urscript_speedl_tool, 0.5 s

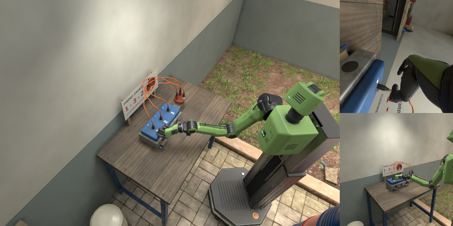R -55 1206 819, -77 30 56, -61 -8 -79, 18, tips 17 23 106, 17 70 108, 7 43 74, -10 40 66. Base. Camera 1389, 1 78 62, 100 -1 0

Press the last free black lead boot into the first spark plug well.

speedl(in_tool([-0.034, 0.009, -0.113, -0.14, -0.08, 0.24]), a=5)
rq_move(152)
set_thumb([-0.003, -0.020, 0.018])
set_index([-0.005, 0.022, 0.017])
set_middle([0.000, 0.000, 0.000])
set_ring([0.000, 0.000, 0.000])
set_base([0.000, 0.000, 0.000])
